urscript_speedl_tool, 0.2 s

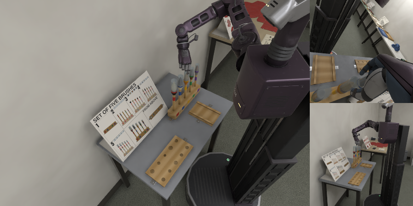R 121 773 853, 0 100 0, 13 0 -99, 22, tips 13 16 104, 13 63 105, 5 37 62, -8 34 55, -18 32 50. Base. Camera 1058, -5 77 63, 100 7 0

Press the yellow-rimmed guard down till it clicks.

speedl(in_tool([0.000, 0.000, 0.000, 0.00, 0.00, 0.00]), a=5)
rq_move(186)
set_thumb([0.000, 0.000, 0.000])
set_index([0.000, 0.000, 0.000])
set_middle([0.000, 0.000, 0.000])
set_ring([0.000, 0.000, 0.000])
set_little([0.000, 0.000, 0.000])
set_base([0.000, 0.000, 0.00])
